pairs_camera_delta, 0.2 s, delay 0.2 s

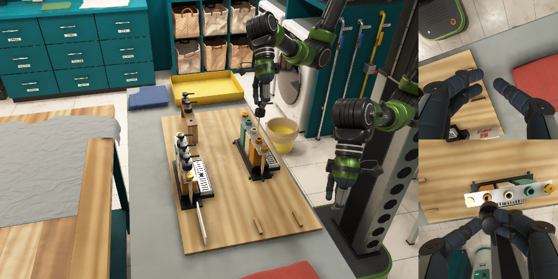R 171 -121 1084, 1 81 59, -13 -58 80, 15, tips 0 -16 144, 12 16 146, -12 16 146. L 324 158 857, 1 78 62, -21 61 -76, 13, tips 0 15 146, 12 -15 147, -12 -15 146. Base. Camera 835, -1 -81 -59

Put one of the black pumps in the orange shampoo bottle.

R: position x=+5 y=+3 z=-2 rotation rx=-0.2 ry=+0.1 rz=-0.2 grip=-15 thumb thumb_x=+0 thumb_y=+6 thumb_z=-2 index index_x=+0 index_y=-5 index_z=-2 middle middle_x=+0 middle_y=-6 middle_z=-2 | L: position x=+0 y=+0 z=+0 thumb thumb_x=+0 thumb_y=+0 thumb_z=+0 index index_x=+0 index_y=+0 index_z=+0 middle middle_x=+0 middle_y=+0 middle_z=+1 | base forward=+0 left=+0 turn_left=+0.0
